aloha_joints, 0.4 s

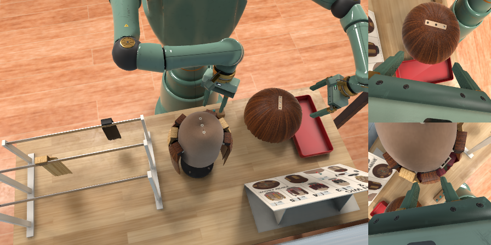R joints 101 11 -95 100 -145 120 84, 464 -30 321, 29 -22 -93, -59 -81 1, 48. L joints 71 59 -70 73 143 -110 -66, 479 365 235, -19 -46 -87, -93 38 0, 110. Torso joints 357. Base. Camera 920 -231 1205, -42 9 -90, 20 98 0
[1.241, 1.021, -1.216, 1.266, 2.500, -1.922, -1.147, 1.00, 1.759, 0.187, -1.664, 1.749, -2.522, 2.098, 1.459, 0.44, 0.357, 0.000, 0.000, 0.000]

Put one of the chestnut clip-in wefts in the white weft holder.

[1.240, 1.021, -1.216, 1.265, 2.499, -1.920, -1.149, 1.00, 1.733, 0.194, -1.719, 1.728, -2.510, 2.010, 1.499, 0.44, 0.357, 0.000, 0.000, 0.000]
